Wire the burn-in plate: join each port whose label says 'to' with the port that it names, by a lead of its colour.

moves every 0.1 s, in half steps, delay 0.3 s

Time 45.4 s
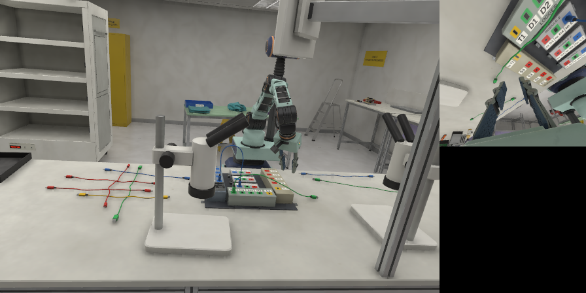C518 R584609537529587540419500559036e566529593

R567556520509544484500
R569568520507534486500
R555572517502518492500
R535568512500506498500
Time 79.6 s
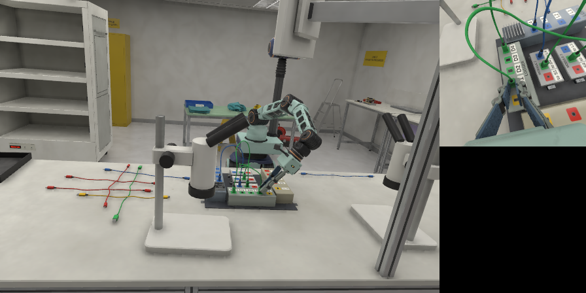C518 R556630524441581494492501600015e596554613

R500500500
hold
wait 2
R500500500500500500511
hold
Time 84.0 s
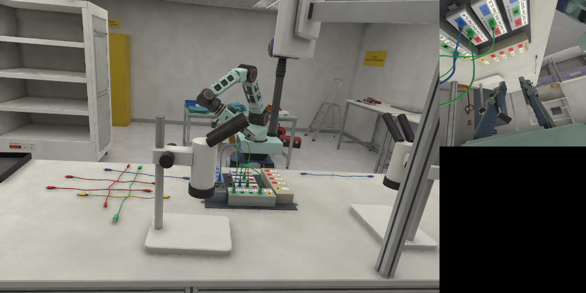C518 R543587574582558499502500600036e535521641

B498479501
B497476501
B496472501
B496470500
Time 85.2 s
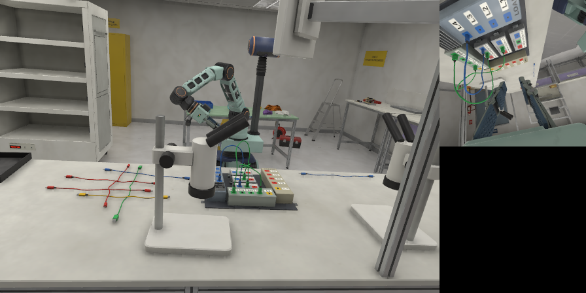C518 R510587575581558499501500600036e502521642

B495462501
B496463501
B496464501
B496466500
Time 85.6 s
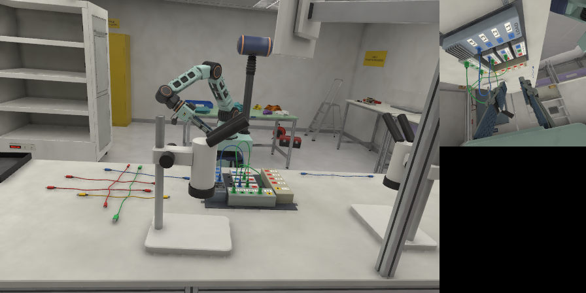C518 R493587576581558499501500600036e485521643

B496469500
B496470501
B496473501
B497476500
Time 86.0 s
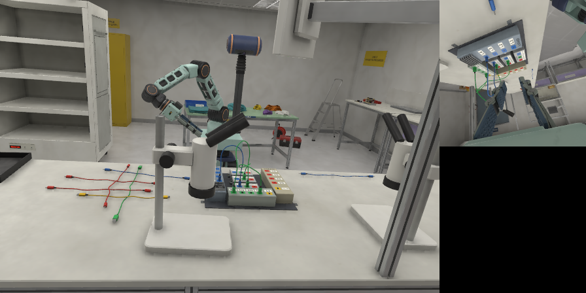C518 R479587576582558499501500600036e470521643

B498479500
B498482500
B498486500
B498489500
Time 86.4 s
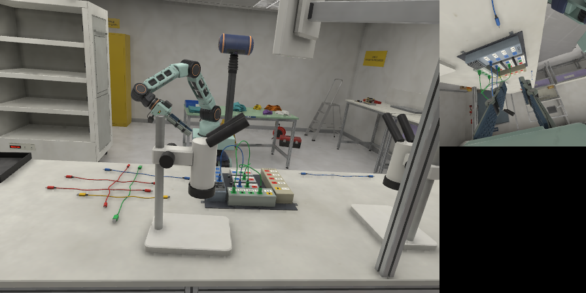C518 R467587577582558499501500600036e458521643

B499493501
hold
hold
hold
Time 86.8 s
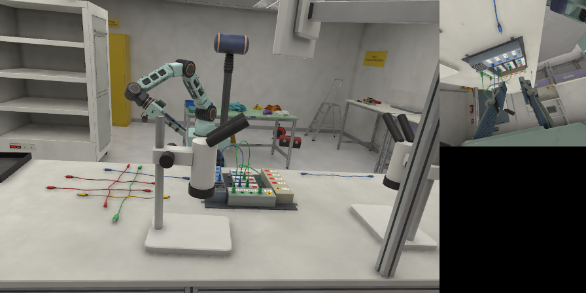C518 R459587577582558499501500600036e451521643

hold
hold
R498542504500506506500
R497586510501514512500
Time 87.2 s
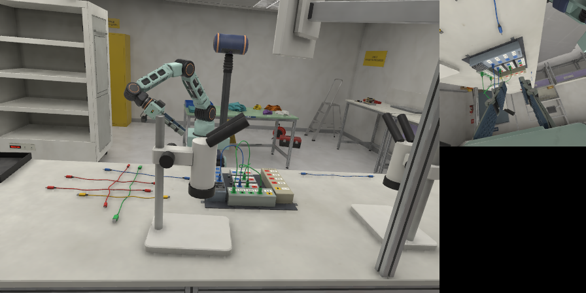C518 R459587577582558499501500600036e451521643

R497608514503520518500
R497610514503526522500
R497612514504528526500
R497610512504528526500
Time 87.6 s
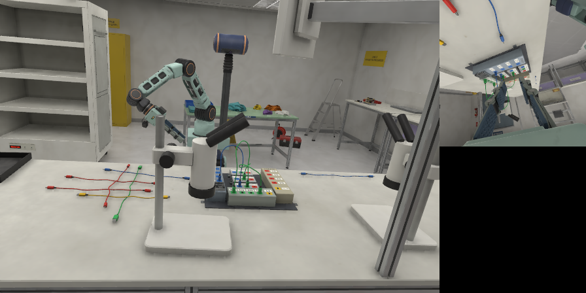C518 R458599578578562494508500600036e451520644

R497600510505520520500
R499586508503514514500
R500550504
R500518502502502504500
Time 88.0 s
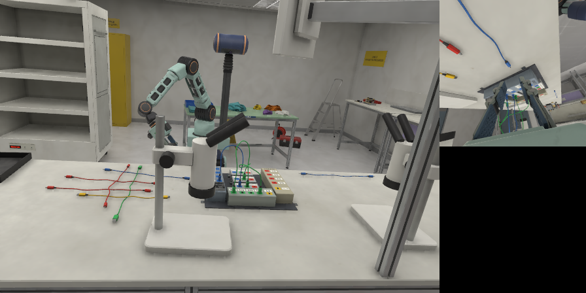C518 R458624580564575482527500596036e455517645

hold
hold
R509508493500494500497
R515516487500488502497
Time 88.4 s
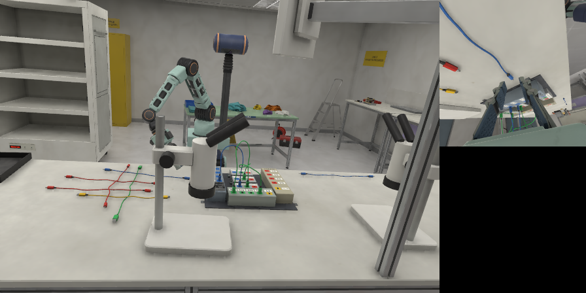C518 R458633581560578480531500595036e456519643

R519520483502482504500
R519522483502476504500
R519524483500474504500
R521528485500476504500
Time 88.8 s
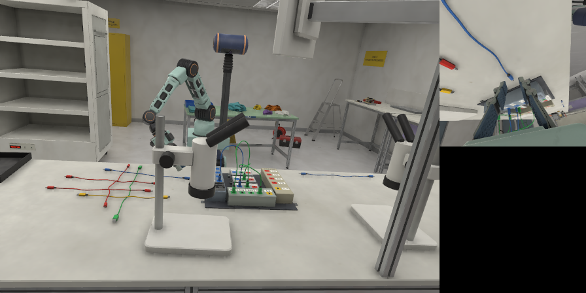C518 R459634580560578483527500596033e456520641

R521532489500484504500
R518534493
R510526497
R504512500500500500500
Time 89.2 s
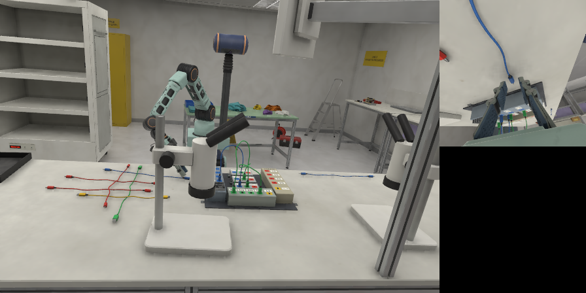C518 R464640576559580495508500600033e457526634

hold
hold
R500504500500500500490
R500504500500500500490
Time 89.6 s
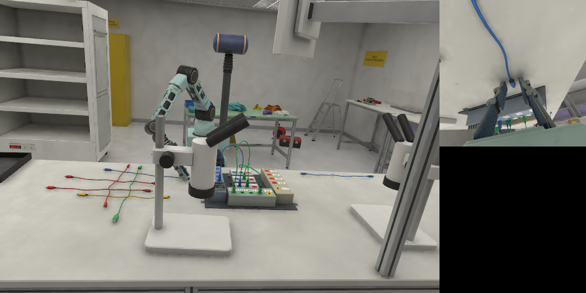C518 R466644575559581496506500600033e457528631

R500504500500500500469
hold
hold
hold
hold
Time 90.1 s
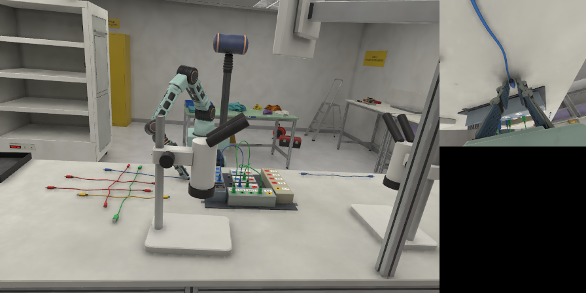C518 R466644575559581497506500600016e457528631

hold
hold
hold
R514460497500500502500
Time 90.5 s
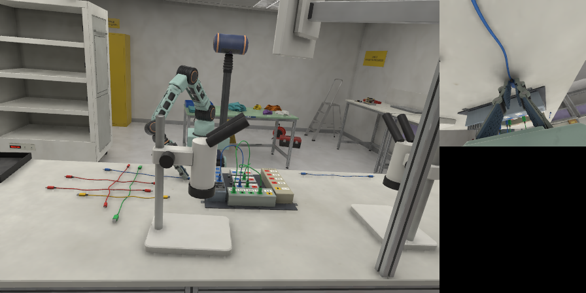C518 R466645575559581497506500600012e457529631

R528418496500496506500
R542396495501484516500
R549400493500474526500
R553408491498466534500
R553412491495462540500
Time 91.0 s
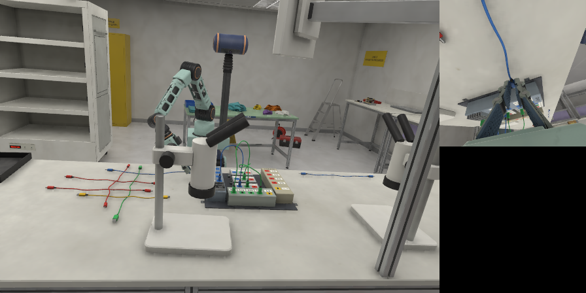C518 R470633575556583498503501600012e461523635

R553416493493462544500
R552420495489462543500
R554422496485460541500
R558424496483460541500
